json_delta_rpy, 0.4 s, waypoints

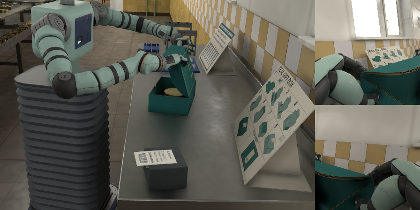R 534 -113 209, 13 79 -59, 85 21 48, 25, tips 13 26 102, 17 62 105, 3 65 104. L 537 97 209, 12 -79 -60, -85 23 -48, 24, tips 12 -27 102, 17 -62 105, 3 -65 104. Base. Camera 721 -1482 610, -17 91 -39, 98 20 3

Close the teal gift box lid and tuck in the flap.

{"right": {"position": {"x": -37.9, "y": 1.6, "z": -37.2}, "rotation": {"roll": -1.2, "pitch": -21.9, "yaw": 0.9}, "grip": 0.70, "thumb": {"thumb_x": 0.9, "thumb_y": -26.1, "thumb_z": 1.5}, "index": {"index_x": 0.6, "index_y": 10.0, "index_z": 0.6}, "middle": {"middle_x": 0.0, "middle_y": 4.0, "middle_z": 1.1}}, "left": {"position": {"x": -38.6, "y": -1.4, "z": -37.0}, "rotation": {"roll": 1.0, "pitch": -22.0, "yaw": -0.8}, "grip": 0.68, "thumb": {"thumb_x": 0.9, "thumb_y": 25.8, "thumb_z": 2.2}, "index": {"index_x": 0.6, "index_y": -8.9, "index_z": 0.3}, "middle": {"middle_x": 0.0, "middle_y": -4.2, "middle_z": 1.3}}, "base": {"forward": 0.1, "left": 0.0, "turn_left": 0.0}}
